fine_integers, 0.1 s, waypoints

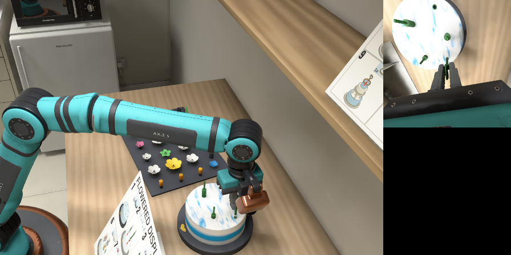R 862 -220 152, 1 0 -100, 97 23 1, 11. Camera 670 -948 982, 7 79 -61, 100 -8 1
86168,-22036,15161,19477,24625,101,1140

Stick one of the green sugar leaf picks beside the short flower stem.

86204,-21993,15146,19478,24627,99,897
